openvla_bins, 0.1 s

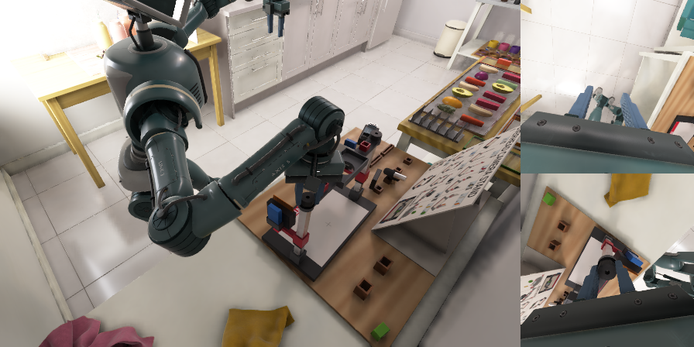R 105 55 635, 1 71 70, -100 2 -2, 29. L 64 -597 1208, 1 70 71, 65 53 -54, 50. Base. Camera 1544, 0 -70 -71

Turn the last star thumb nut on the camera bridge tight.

128 128 128 127 156 156 43 128 128 128 128 128 128 116 128 128 128
